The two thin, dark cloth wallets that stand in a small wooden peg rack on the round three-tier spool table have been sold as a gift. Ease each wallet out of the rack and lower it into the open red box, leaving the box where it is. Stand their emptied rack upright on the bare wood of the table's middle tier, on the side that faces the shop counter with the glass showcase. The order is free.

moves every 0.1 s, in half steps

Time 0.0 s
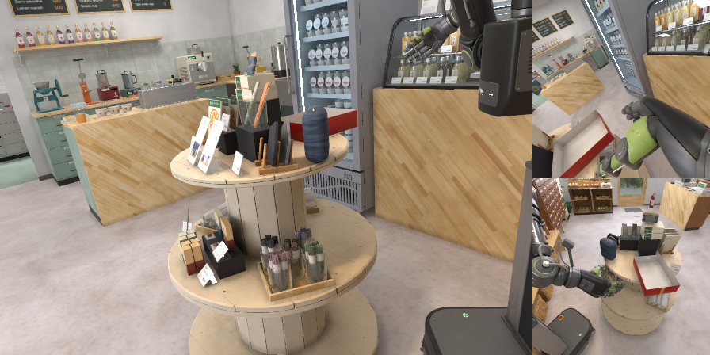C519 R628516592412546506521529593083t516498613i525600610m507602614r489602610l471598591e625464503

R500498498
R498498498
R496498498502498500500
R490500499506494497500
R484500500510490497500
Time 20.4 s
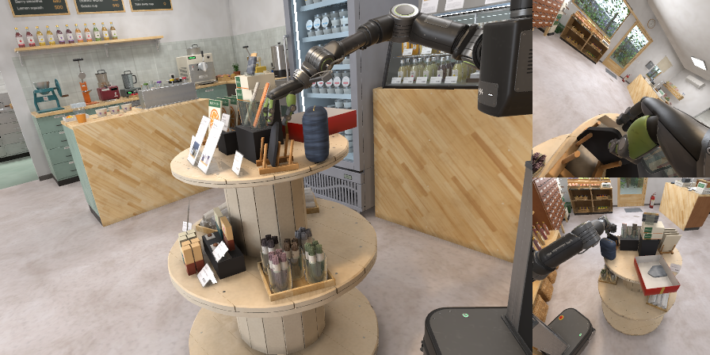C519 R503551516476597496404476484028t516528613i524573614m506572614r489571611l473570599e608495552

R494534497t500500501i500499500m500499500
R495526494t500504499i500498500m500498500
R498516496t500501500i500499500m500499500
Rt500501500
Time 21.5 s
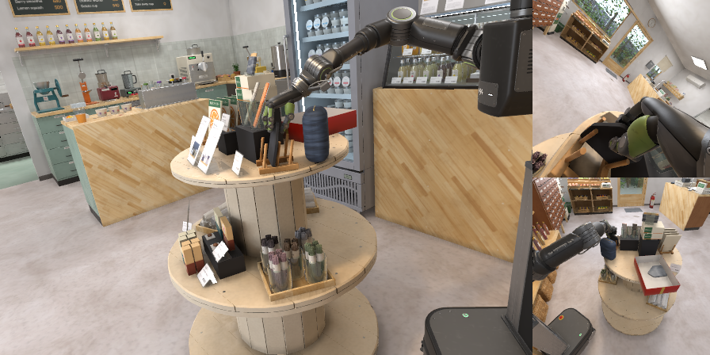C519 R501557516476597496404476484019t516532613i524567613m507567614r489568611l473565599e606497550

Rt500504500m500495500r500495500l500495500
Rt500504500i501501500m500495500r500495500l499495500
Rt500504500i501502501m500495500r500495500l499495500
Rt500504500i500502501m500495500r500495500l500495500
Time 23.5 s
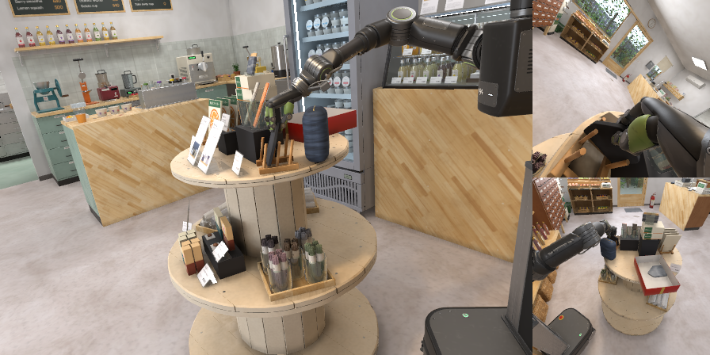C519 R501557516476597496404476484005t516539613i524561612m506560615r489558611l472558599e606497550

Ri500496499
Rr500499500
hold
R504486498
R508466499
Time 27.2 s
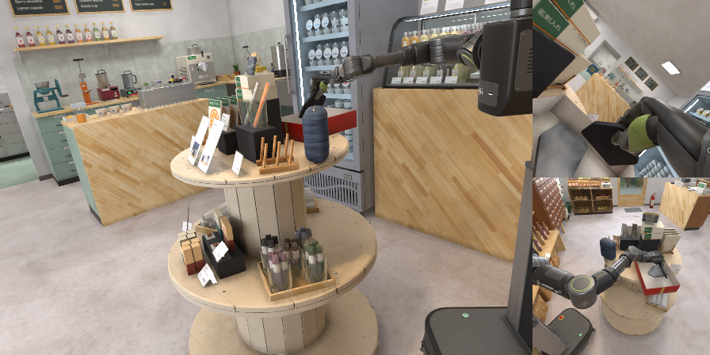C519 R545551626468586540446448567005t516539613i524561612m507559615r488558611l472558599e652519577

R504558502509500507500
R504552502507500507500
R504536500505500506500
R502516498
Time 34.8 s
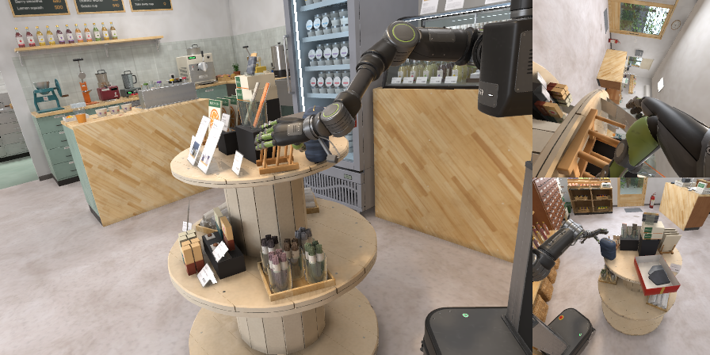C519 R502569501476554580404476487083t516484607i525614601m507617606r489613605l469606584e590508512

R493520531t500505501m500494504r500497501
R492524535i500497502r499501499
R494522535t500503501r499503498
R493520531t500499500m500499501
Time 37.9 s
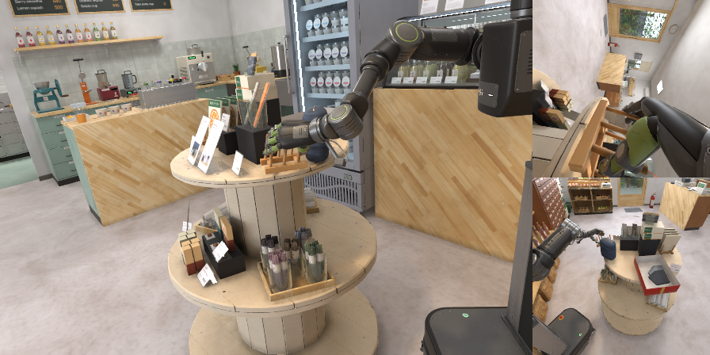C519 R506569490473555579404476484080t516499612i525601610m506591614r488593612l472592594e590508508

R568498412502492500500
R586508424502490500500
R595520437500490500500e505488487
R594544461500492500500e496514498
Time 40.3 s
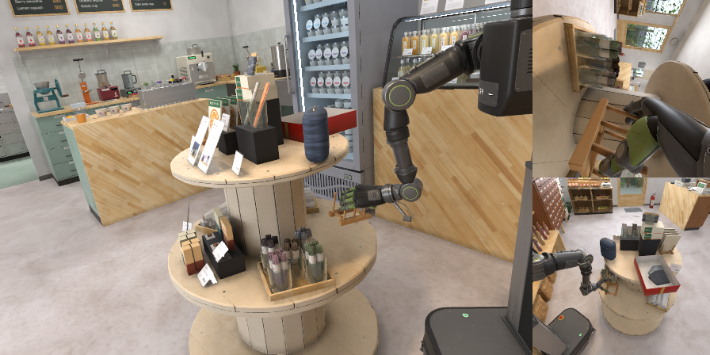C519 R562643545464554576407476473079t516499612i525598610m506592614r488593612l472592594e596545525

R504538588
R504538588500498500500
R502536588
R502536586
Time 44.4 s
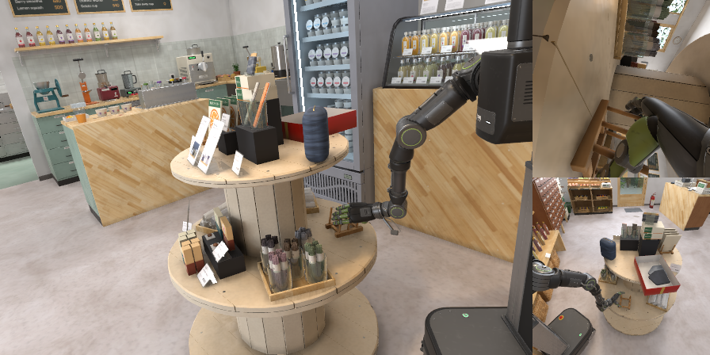C519 R563674576463554575407476471083t516488608i525612602m507612610r488607607l470601589e610578536

Ri500497502m500497501l499503498
Ri500496503l499503498
Rt500501500
Rl500501499
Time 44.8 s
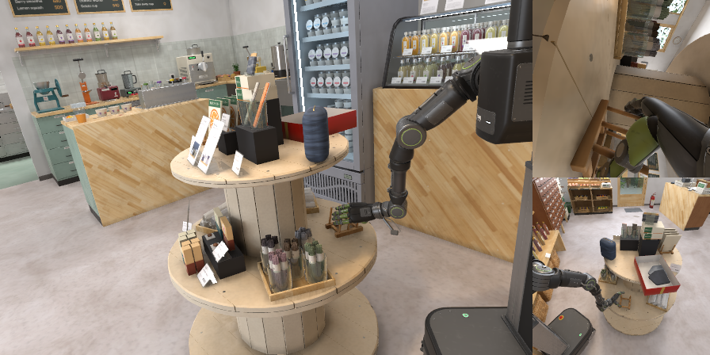C519 R563674576463554575407476471083t516490609i525608605m506609611r488608606l469604586e610578536

hold
hold
R506488485
R515478470
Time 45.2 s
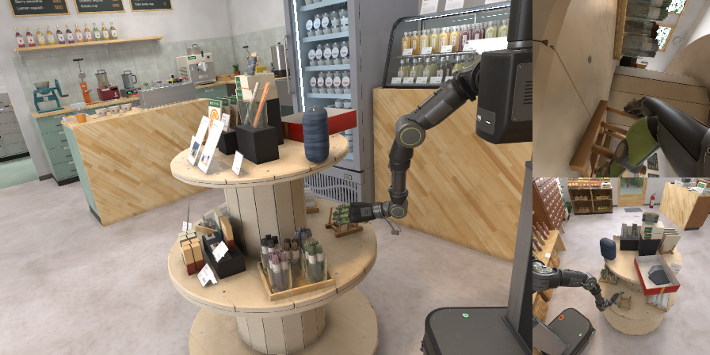C519 R563672574463554575407476471083t516491609i525607606m506609611r488608606l469604586e609577535

R521464455
R523454453
R524438449
R525430451
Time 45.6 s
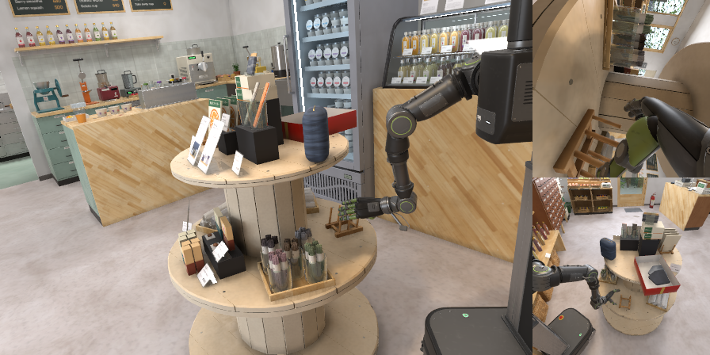C519 R568663564463555575407476471083t516491609i525607606m506609611r488608606l469604586e601567534

R520436460
R515452472
R508474483
hold
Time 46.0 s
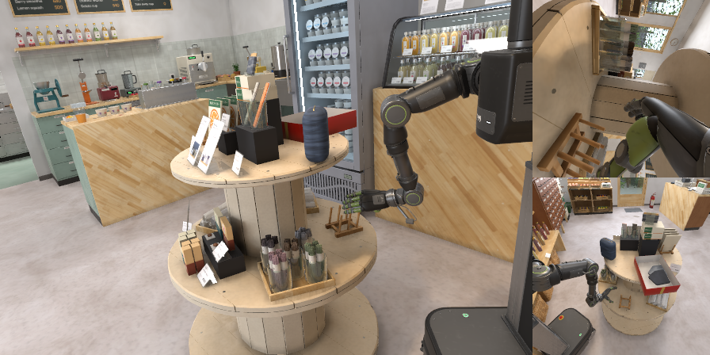C519 R571655560463555575407476471083t516491609i525607606m506609611r488608606l469604586e596559533

hold
hold
hold
hold
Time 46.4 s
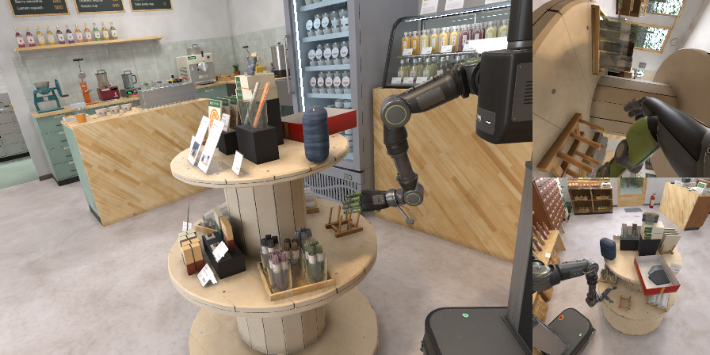C519 R571655560463554575407476471083t516491609i525607606m506609611r488608606l469604586e596559533

hold
hold
hold
hold
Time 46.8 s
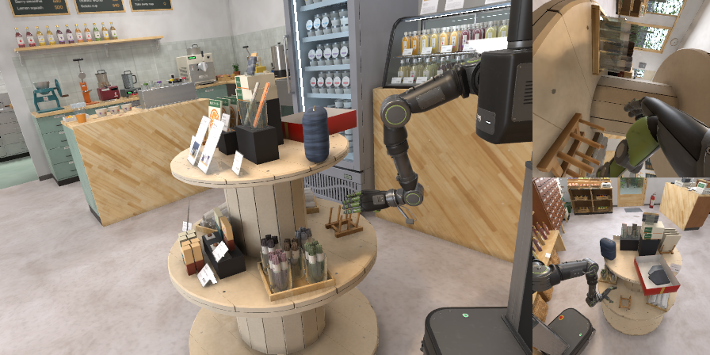C519 R571655560463554575407476471083t516491609i525607606m506609611r488608606l469604586e596559533

done
